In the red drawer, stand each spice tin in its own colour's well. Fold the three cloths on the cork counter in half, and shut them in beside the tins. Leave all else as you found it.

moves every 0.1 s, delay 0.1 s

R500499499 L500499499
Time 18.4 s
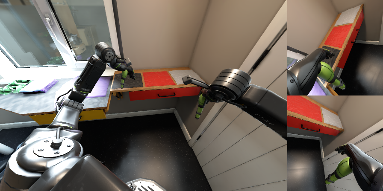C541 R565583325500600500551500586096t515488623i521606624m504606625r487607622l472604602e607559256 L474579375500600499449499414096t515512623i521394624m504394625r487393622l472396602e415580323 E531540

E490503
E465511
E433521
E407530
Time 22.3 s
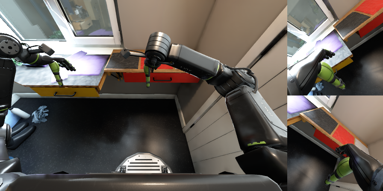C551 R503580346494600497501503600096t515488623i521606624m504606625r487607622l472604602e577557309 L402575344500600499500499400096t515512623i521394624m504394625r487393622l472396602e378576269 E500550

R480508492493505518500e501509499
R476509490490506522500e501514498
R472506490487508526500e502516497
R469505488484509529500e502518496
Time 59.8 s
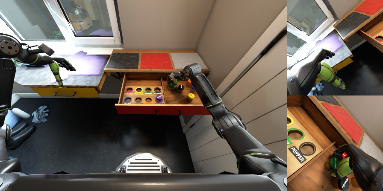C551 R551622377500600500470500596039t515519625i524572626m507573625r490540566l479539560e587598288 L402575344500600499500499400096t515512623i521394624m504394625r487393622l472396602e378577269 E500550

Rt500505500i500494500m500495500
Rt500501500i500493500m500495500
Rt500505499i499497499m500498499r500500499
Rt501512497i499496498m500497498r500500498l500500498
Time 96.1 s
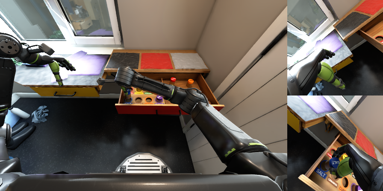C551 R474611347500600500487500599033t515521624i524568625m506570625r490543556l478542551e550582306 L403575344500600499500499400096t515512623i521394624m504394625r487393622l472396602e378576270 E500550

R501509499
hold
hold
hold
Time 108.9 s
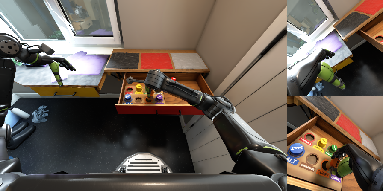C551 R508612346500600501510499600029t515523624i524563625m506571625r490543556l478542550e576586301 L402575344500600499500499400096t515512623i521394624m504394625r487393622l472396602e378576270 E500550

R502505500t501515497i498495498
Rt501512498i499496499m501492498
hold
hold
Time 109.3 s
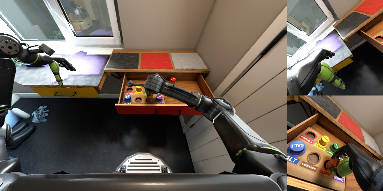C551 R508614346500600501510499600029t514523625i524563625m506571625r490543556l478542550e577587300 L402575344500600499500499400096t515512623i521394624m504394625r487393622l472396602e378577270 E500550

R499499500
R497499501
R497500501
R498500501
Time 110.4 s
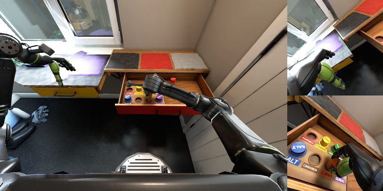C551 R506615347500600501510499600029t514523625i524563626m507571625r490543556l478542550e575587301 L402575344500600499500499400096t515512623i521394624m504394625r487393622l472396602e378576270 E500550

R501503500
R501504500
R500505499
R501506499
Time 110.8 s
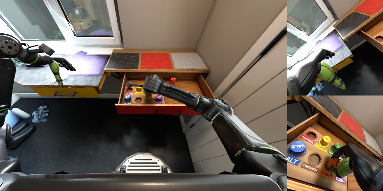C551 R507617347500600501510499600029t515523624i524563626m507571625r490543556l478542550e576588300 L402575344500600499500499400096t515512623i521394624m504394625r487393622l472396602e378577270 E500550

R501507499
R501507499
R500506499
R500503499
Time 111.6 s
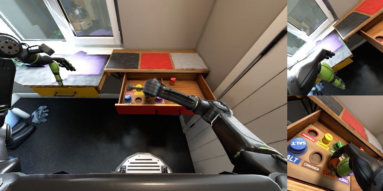C551 R507621347500600501510499600030t515523624i524563626m507571625r490543556l478542550e576590299 L402575344500600499500499400096t515512623i521394624m504394625r487393622l472396602e378577270 E500550

Rt500498500i500502500m500502500
Rt500496500i500504500m500504500
Rt500491500i501517500m500511500r500499502l500499501
Rt500490500i500517500m500510500r500496504l501498505
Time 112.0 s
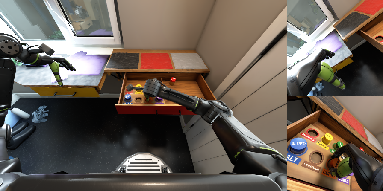C551 R507621347500600501510499600041t515518624i525570626m507577626r490543556l478541551e576590299 L402575344500600499500499400096t515512623i521394624m504394625r487393622l472396602e378577270 E500550

Rt500494500i499512500m500505500r500499505l500499504
Rr500499503l501498504
Ri499500500r500501504l501499504
Rl501499504
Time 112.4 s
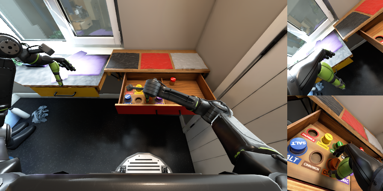C551 R507621347500600501510499600055t515512624i524582626m507582626r490541561l479539556e576590299 L402575344500600499500499400096t515512623i521394624m504394625r487393622l472396602e378577270 E500550

Rt500501500r500501503
Rr500500502
Rl500500501
Rr500499501
Rr500499501
R501495500
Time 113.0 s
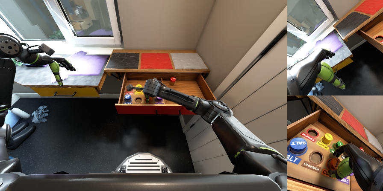C551 R507621347500600501510499600054t515512624i523581626m507582626r490541565l479539559e576590299 L402575344500600499500499400096t515512623i521394624m504394625r487393622l472396602e378577270 E500550

R501487500
R504479500
R511474502
R519476506500503500500
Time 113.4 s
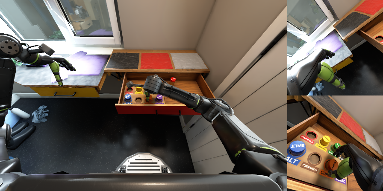C551 R509613348500600501510499600054t515512624i523581626m507582626r490540566l479539559e577587300 L403575344500600499500499400096t515512623i521394624m504394625r487393622l472396602e378577270 E500550

R523486509500507501500e513491500
R523495510501511501500
R522498510502514501500
R521499510502516502500
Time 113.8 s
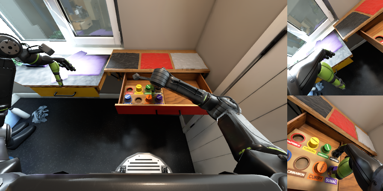C551 R518610352499600502525498597054t515512624i523581626m507582626r490540566l479539559e581585300 L402575344500600499500499400096t515512623i521394624m504394625r487393622l472396602e378577270 E500550

R519499510502516502500
R519500509502516502500
R518499509502516502500
R517499509502516501500
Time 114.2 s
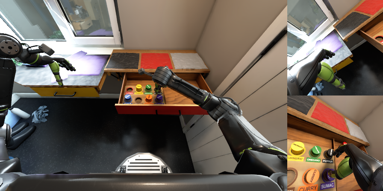C551 R526610356496600506548497588054t515512624i523581626m507582626r490540566l479539559e582586299 L402575344500600499500499400096t515512623i521394624m504394625r487393622l472396602e378577269 E500550

R515499510502515501500
R515500510502515502500
R516499510502516502500e497498502
R515499509502516502500e496497503
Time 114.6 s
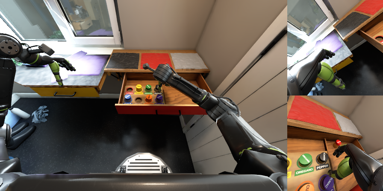C551 R532610361496599509567496574054t515512624i523581626m507582626r490540566l479539559e580586300 L402575344500600499500499400096t515512623i521394624m504394625r487393622l472396602e378577269 E500550

R514499510502516501500
R515499511502516501500
R514499512502515502500
R514499512502515502500
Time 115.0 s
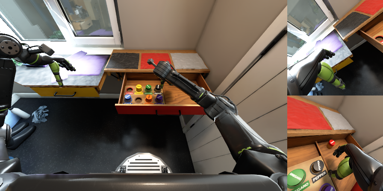C551 R538610366496599513582496556054t515512624i523581626m507582626r490540566l479539559e578585301 L402575344500600499500499400096t515512623i521394624m504394625r487393622l472396602e378577269 E500550

R514499512502516502500
R514499513502516502500
R514499514502516501500
R514499514502516501500
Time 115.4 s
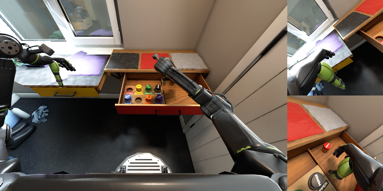C551 R544610372497599516594497535054t515512624i523581626m507582626r490540566l479539559e573584303 L402575344500600499500499400096t515512623i521394624m504394625r487393622l472396602e378577269 E500550

R515499515502516502500
R515499516502515502500
R515499517502515502500
R516501519502513501500
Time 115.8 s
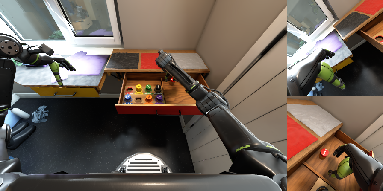C551 R550610380499598519599499512054t515512624i523581626m507582626r490540566l479539559e568581306 L402575344500600499500499400096t515512623i521394624m504394625r487393622l472396602e378577269 E500550

R518505523502510501500
R516512523501506500500
R511519521
R506522515501500500500
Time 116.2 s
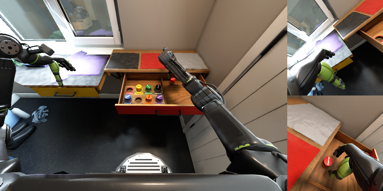C551 R557615389500598520600499502054t515512624i523581626m507582626r490540566l479539559e560576308 L402575344500600499500499400096t515512623i521394624m504394625r487393622l472396602e378577269 E500550

R502521508
R500515503
R501507500
hold
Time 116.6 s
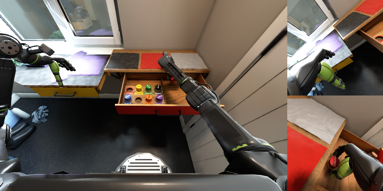C551 R557622392500598521600500502054t515512624i523581626m507582626r490540566l479539559e557577308 L402575344500600499500499400096t515512623i521394624m504394625r487393622l472396602e378577269 E500550

hold
hold
Rt500505500i500495500m500495500
hold
Rt500505500i500495500m500494500
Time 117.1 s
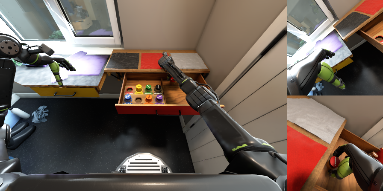C551 R557622392500598521600499502047t515516625i523577626m507578626r490540566l479539559e557577308 L402575344500600499500499400096t515512623i521394624m504394625r487393622l472396602e378577269 E500550

Rt500504500i500494500m500494500
Rt500504500i500494500m500494500
Rt500504500i500494500m500494500
Rt500504500i500494500m500494500
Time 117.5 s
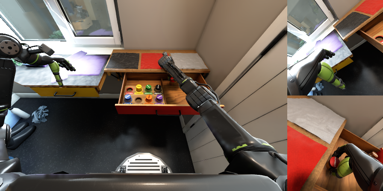C551 R557622392500598521600499502037t515520625i523571626m507572626r490540566l479539559e557577308 L402575344500600499500499400096t515512623i521394624m504394625r487393622l472396602e378577269 E500550

Rt500499500i500494500m500500499
R500499499t500504499i500498499m500498499
Rt501512498i500496499m499495498r500500498l500501498
Rt501518496i499494498m499492498r500500497l501500497
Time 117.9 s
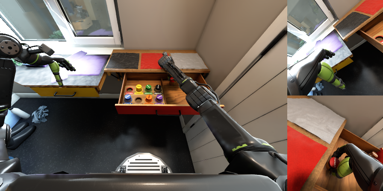C551 R557622392500598521600499502035t515520624i524568626m506570625r490540565l478539559e557577308 L402575344500600499500499400096t515512623i521394624m504394625r487393622l472396602e378577269 E500550

Rt501514497i499494498m500493498r500500497l501501497
Rr500500497l501501497
Rr500500497
Rm500492498r500500497l500500498
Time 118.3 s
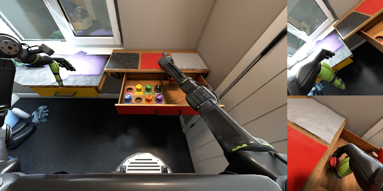C551 R557622392500598521600499502033t515521624i524568625m507570625r490540561l479540555e557577308 L402575344500600499500499400096t515512623i521394624m504394625r487393622l472396602e378577269 E500550

Ri499493499r500500497l500500498
hold
R501495498t501515498r500501498l500501498
R501489496t501515497r500501498l500501498
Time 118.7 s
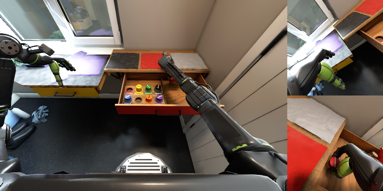C551 R557622392500598521600499502033t515521624i524568626m507570625r490541558l479540553e558577308 L402575344500600499500499400096t515512623i521394624m504394625r487393622l472396602e378577269 E500550

R501482492t501516497e513498500
R501476487i499493498m499492497r499501499l500501499
R498471486t501518496i499492498m499491497
R492469488m499490497r499501499
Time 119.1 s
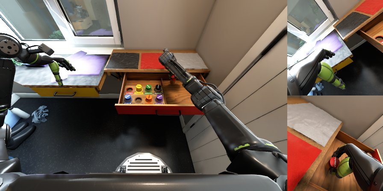C551 R556612387500598522600499502033t515521624i524568625m506570625r490542557l478542551e564576308 L402575344500600499500499400096t515512623i521394624m504394625r487393622l472396602e378576269 E500550

R485471491i499492498r500501499
R477477493500498500500
R473485494500494500500
R475494494500489500500
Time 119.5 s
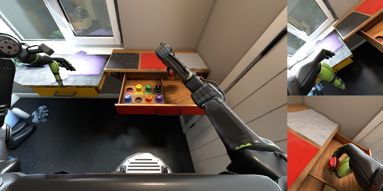C551 R547603384499598522600499506033t515521624i524568625m506569625r490543556l478542551e561574309 L402575344500600499500499400096t515512623i521394624m504394625r487393622l472396602e378576269 E500550

R478499494500486500500
R479500494500485500500
R479499494500485500500e503502499
R478498495500485500500
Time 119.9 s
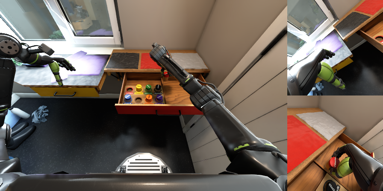C551 R537603382495598521596499528033t515521624i524568625m506569625r490543556l478542551e562576308 L403575344500600499500499400096t515512623i521394624m504394625r487393622l472396602e378576269 E500550

R479498495500485501500
R479499495500484501500
R479499495500484500500
R479499496500485500500
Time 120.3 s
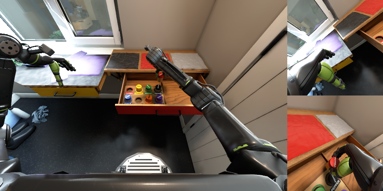C551 R528603381490598519587499549033t515521624i524568625m506569625r490543556l478542551e563578308 L402575344500600499500499400096t515512623i521394624m504394625r487393622l472396602e378577269 E500550

R479499496500485500500
R479498496500485500500
R479498496500485500500
R479499495500484501500
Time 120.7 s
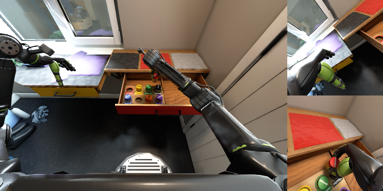C551 R518603379487598516574499568033t515521624i524568625m506569625r490543556l478542551e562579307 L402575344500600499500499400096t515512623i521394624m504394625r487393622l472396602e378577269 E500550

R479499495500484501500
R480499496500485500500
R479498496501485500500e498499501
R479498496501485500500e499498501
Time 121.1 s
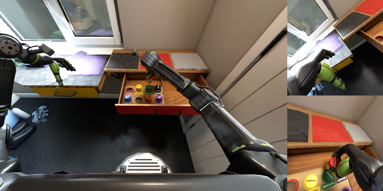C551 R507603377483598512553499585033t515521624i524568625m506569625r490543556l478542551e562579307 L403575344500600499500499400096t515512623i521394624m504394625r487393622l472396602e378576269 E500550

R479498496500485500500e497498501
R478498495500485501500e496499501
R478499495500485501500
R478499495500485500500
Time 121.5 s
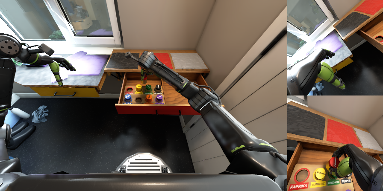C551 R498603376480598508536499593033t515521624i524568625m506569625r490543556l478542551e560579308 L403575344500600499500499400096t515512623i521394624m504394625r487393622l472396602e378576269 E500550

R478498495501484500500
R477498495501484500500
R477498495500485500500
R477498495500485500500
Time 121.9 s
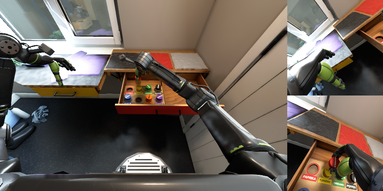C551 R488603374480598504513499599033t515521624i524568625m506569625r490543556l478542551e557578308 L403575344500600499500499400096t515512623i521394624m504394625r487393622l472396602e378576269 E500550

R475501494500487501500
R473505492500491501500
R476512493500495500500
R485519495
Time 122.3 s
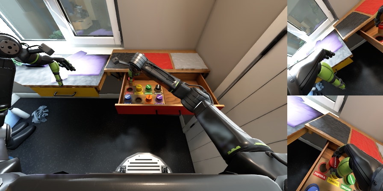C551 R477605372479598500498499600033t515521624i524568625m506569625r490543556l478542551e551579308 L403575344500600499500499400096t515512623i521394624m504394625r487393622l472396602e378576269 E500550

R493522497
R499520499e500507497
R501513499
R501505499
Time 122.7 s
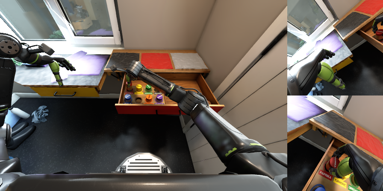C551 R475614371479598500498499600033t515521624i524568625m506569625r490543556l478542551e550582306 L403575344500600499500499400096t515512623i521394624m504394625r487393622l472396602e378576270 E500550

Rt500518496m501490496
hold
hold
R501500499
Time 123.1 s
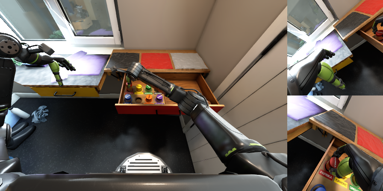C551 R475614371479598500498499600033t514521624i524567625m507569625r490543556l478542551e550582306 L403575344500600499500499400096t515512623i521394624m504394625r487393622l472396602e378576270 E500550

R501501499
R501502499
R501503500
R501504500
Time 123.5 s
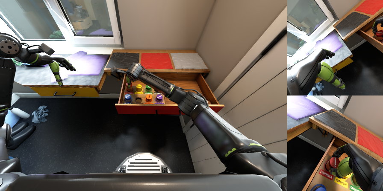C551 R475616371479598500498499600033t514521624i524567625m507569625r490543556l478542551e550583306 L403575344500600499500499400096t515512623i521394624m504394625r487393622l472396602e378576270 E500550

R501505499
R501506499
R501507499
R500507499
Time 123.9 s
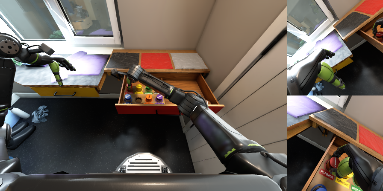C551 R475619371479598500498499600033t514521624i524567625m507569625r490543556l478542551e550584305 L403575344500600499500499400096t515512623i521394624m504394625r487393622l472396602e378576270 E500550

R500506499
Rt502518496
hold
hold
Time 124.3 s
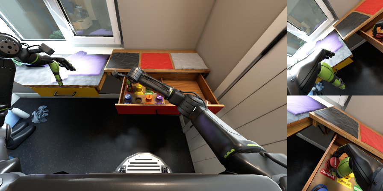C551 R475621371479598500498499600033t515521624i524567625m507569625r490543556l478542551e550585305 L403575344500600499500499400096t515512623i521394624m504394625r487393622l472396602e378576270 E500550

R501499499t501509498i499496499m499495498
Rt499500500i500499500m500500501
Rt500498500i500502500m500502500
Rt500496500i500504500m501504500
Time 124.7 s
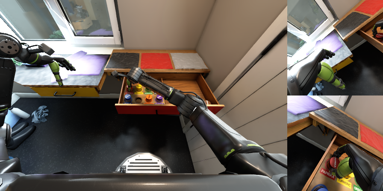C551 R475621371479598500498499600036t515519624i524568626m507571626r490543556l478542551e550585305 L403575344500600499500499400096t515512623i521394624m504394625r487393622l472396602e378576270 E500550

Rt500491500i500513500m500511500r500499502l500499501
Ri500513500m500510500r500497503l500500503
Rt500496500i500508500m499507500r500498506l500499504
Rm499502500r500499504l501497504
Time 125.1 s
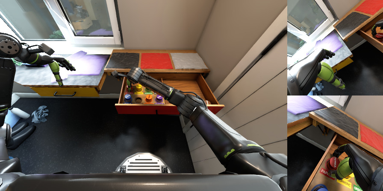C551 R475621371479598500498499600056t514511624i524581626m507581626r490540559l478541554e550585305 L403575344500600499500499400096t515512623i521394624m504394625r487393622l472396602e378576270 E500550

Rt501501500r500500503l501498505
Rr500500502
Rr500500502
Rr500500502l500500502
Rr500500502
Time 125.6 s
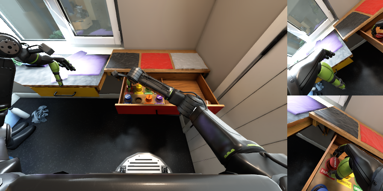C551 R475621371479598500498499600055t515512624i524581626m506582626r490540565l478539560e550585305 L403575344500600499500499400096t515512623i521394624m504394625r487393622l472396602e378576270 E500550

Rr500500502
hold
R501494499t500503500i500498500m500498500
R501486499t500509499i499496499m500495499r500501499l501500498
R505478499t500504500i500498500m500498500r500501500l501500499
R511473497t500499500r500500501
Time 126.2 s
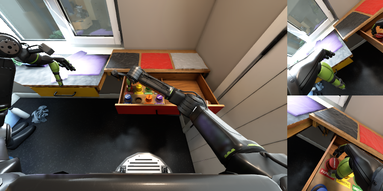C551 R475617371479598501498499600047t515517624i523579625m506578625r490540565l479539559e550583306 L403575344500600499500499400096t515512623i521394624m504394625r487393622l472396602e378576270 E500550

R519475495500502499500l500500501
R527484493499506498500
R532492492499511496500e519497500
R534496491498514495500
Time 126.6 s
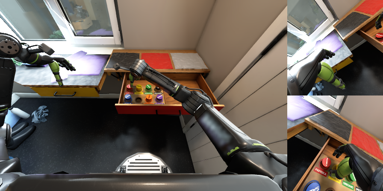C551 R484609369481598501504500600050t515514624i524579626m506579626r490540566l479539560e558582307 L403575344500600499500499400096t515512623i521394624m504394625r487393622l472396602e378576270 E500550

R534496492498515495500
R534497492498515495500
R535498492498515494500
R536498491498515494500e513496500
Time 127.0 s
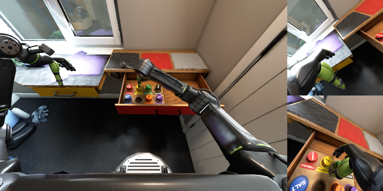C551 R499608366489599502526501596050t515514624i524579626m506579626r490540566l479539560e563582306 L403575344500600499500499400096t515512623i521394624m504394625r487393622l472396602e378577269 E500550

R537498491498515494500e517489502
R537497491498515494500e517488502
R537497492498515494500e514494499
R537498492498515495500e512498498
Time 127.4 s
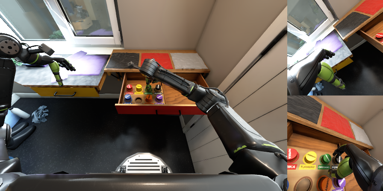C551 R515607362498600501548500588050t515514624i524579626m506579626r490540566l479539560e571578306 L402575344500600499500499400096t515512623i521394624m504394625r487393622l472396602e378576269 E500550

R538498491498515495500e514498497
R538499491498515494500e519485500
R537499491498515494500e523468503
R539498491498515494500e524460503
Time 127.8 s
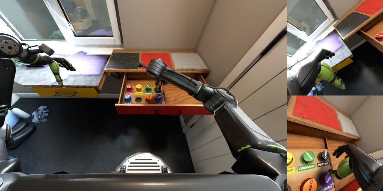C551 R531607358507600498566497575050t515514624i524579626m506579626r490540566l479539560e579572306 L402575344500600499500499400096t515512623i521394624m504394625r487393622l472396602e378577269 E500550

R539498491498515494500e522463500
R540499491498515495500e519466498
R539499490498515495500e515472497
R538498490498515494500e513476496
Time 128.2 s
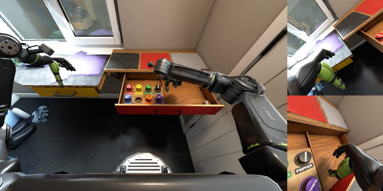C551 R548607354514599493581493558050t515514624i524579626m506579626r490540566l479539560e588558305 L402575344500600499500499400096t515512623i521394624m504394625r487393622l472396602e378576269 E500550

R537499490498515494500e511477496
R538499490498515495500e511478495 Le500500501
R537499490498515495500e509482495
R537499490498515494500e509483494
